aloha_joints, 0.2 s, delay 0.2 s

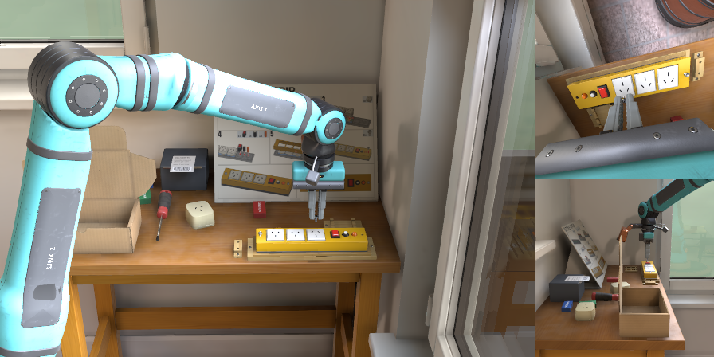R joints 15 12 103 1 65 -57, 723 -182 97, 0 1 -100, -66 75 1, 8. Base. Camera -410 -989 918, 68 57 -47, 64 -77 0
[0.270, 0.208, 1.795, 0.009, 1.138, -0.990, 0.07, 0.000, 0.000, 0.000]

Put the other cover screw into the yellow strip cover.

[0.346, 0.342, 1.636, 0.005, 1.159, -1.064, 0.00, 0.000, 0.000, 0.000]
